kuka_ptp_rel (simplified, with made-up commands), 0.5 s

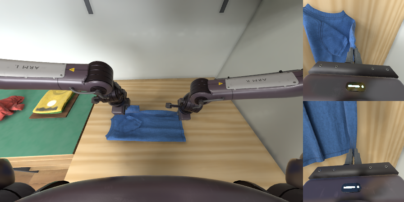R joints 113 42 -126 122 -58 -19 75, 472 -168 851, 39 0 -92, 92 -1 39, 4. L joints 118 41 -116 126 -69 -8 81, 460 144 922, 37 0 -93, 93 -1 37, 3. Torso joints 663. Base. Head 0 50. Camera 132 0 1369, 64 0 -77, 0 -100 0

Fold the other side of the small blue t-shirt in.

R: PTP_REL {A1 -3.60, A2 2.91, A3 0.42, A4 6.67, A5 0.20, A6 -13.98, A7 2.15}
R: GRIP(0.0)
L: PTP_REL {A1 -2.12, A2 -0.54, A3 -2.69, A4 14.65, A5 -1.74, A6 -16.12, A7 14.36}
L: GRIP(0.0)
